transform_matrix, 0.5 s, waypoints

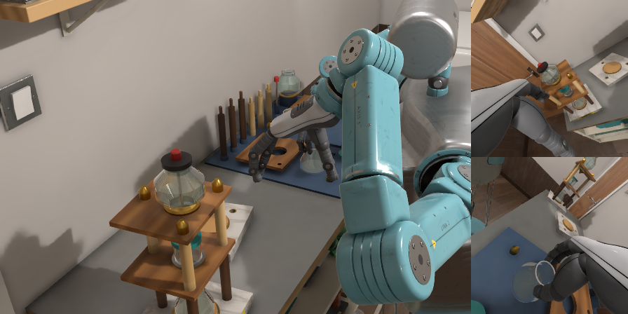R 341 -405 82, 0 0 -100, 52 86 0, 47, tips 15 15 124, 24 76 125, 6 78 125. L 341 269 401, 0 0 -100, -100 0 0, 96, tips 15 12 123, 21 -106 124, 4 -106 125. Base. Camera 280 1045 878, 17 -85 -50, -98 -17 -6
right matrix: -0.856 0.516 0.005 0.341 0.516 0.856 -0.002 -0.405 -0.005 0.001 -1.000 0.082; gripper: 0.047; thumb: 0.015 0.015 0.124; index: 0.024 0.076 0.125; middle: 0.006 0.078 0.125
left matrix: 0.002 -1.000 -0.002 0.341 -1.000 -0.002 -0.002 0.269 0.002 0.002 -1.000 0.401; gripper: 0.096; thumb: 0.015 0.012 0.123; index: 0.021 -0.106 0.124; middle: 0.004 -0.106 0.125
base: 0.000 0.000 0.000

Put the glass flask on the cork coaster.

right matrix: -0.856 0.516 0.005 0.341 0.516 0.856 -0.002 -0.405 -0.006 0.001 -1.000 0.082; gripper: 0.027; thumb: 0.016 0.028 0.123; index: 0.023 0.068 0.124; middle: 0.006 0.069 0.124
